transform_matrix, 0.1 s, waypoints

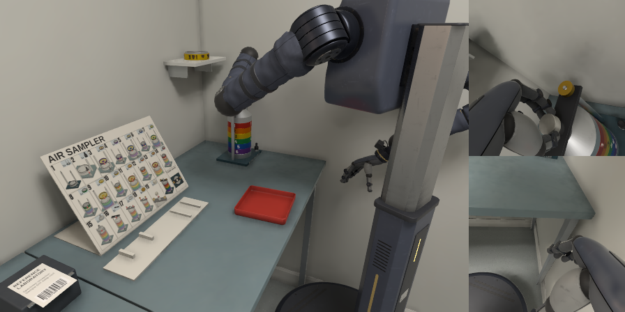R 149 -201 -12, -7 37 -93, 100 -3 -8, 96, tips 15 -12 123, 21 106 124, 4 106 125, -13 107 122, -28 104 102. L 624 6 268, 5 2 -100, -95 31 -4, 22, tips 15 -28 123, 24 -64 125, 6 -67 124, -10 -43 57, -22 -42 52. Camera -404 827 572, 73 -56 -40, -61 -79 -1
right matrix: 0.054 0.996 -0.066 0.149 0.928 -0.025 0.371 -0.201 0.368 -0.081 -0.926 -0.012; gripper: 0.096; thumb: 0.015 -0.012 0.123; index: 0.021 0.106 0.124; middle: 0.004 0.106 0.125; ring: -0.013 0.107 0.122; little: -0.028 0.104 0.102
left matrix: -0.308 -0.950 0.051 0.624 -0.951 0.309 0.015 0.006 -0.030 -0.043 -0.999 0.268; gripper: 0.022; thumb: 0.015 -0.028 0.123; index: 0.024 -0.064 0.125; middle: 0.006 -0.067 0.124; ring: -0.010 -0.043 0.057; little: -0.022 -0.042 0.052

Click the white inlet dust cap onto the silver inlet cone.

right matrix: 0.049 0.997 -0.058 0.151 0.929 -0.024 0.369 -0.201 0.367 -0.072 -0.928 -0.012
left matrix: -0.307 -0.951 0.042 0.625 -0.951 0.308 0.019 0.007 -0.031 -0.034 -0.999 0.252; gripper: 0.006; thumb: 0.020 -0.070 0.102; index: 0.021 -0.042 0.117; middle: 0.005 -0.045 0.114; ring: -0.010 -0.043 0.056; little: -0.021 -0.041 0.051
